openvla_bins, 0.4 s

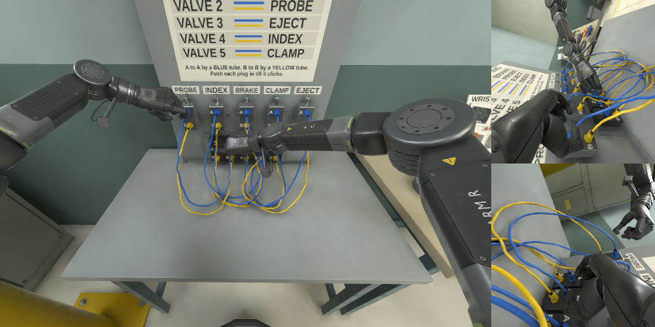R -49 -34 680, -19 20 96, -98 -13 -17, 13, tips 17 27 107, 17 67 108, 7 43 74, -10 41 65, -22 39 60. L -225 -149 589, 23 23 95, -97 8 21, 13, tips 17 -27 106, 17 -67 108, 7 -44 74, -10 -41 66, -22 -39 59. Base. Head 0 38. Camera 563, 0 -75 -66

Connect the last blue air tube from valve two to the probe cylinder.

131 153 65 128 128 128 33 128 128 128 128 128 128 128 128 128 128 127 128 128 128 128 120 174 81 128 128 128 35 128 128 128 128 128 128 128 128 128 128 128 128 128 128 128 128 128 128 128 128
